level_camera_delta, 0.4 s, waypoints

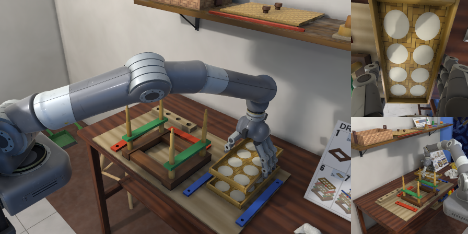R 277 674 824, 1 100 -1, 75 -1 -67, 148, tips 0 -86 178, 30 85 179, 0 85 179, -30 85 179. Camera 786, 1 52 85, 100 -2 0

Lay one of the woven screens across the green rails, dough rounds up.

R462351514499447500485t500508502i500495501m500496501r500496501
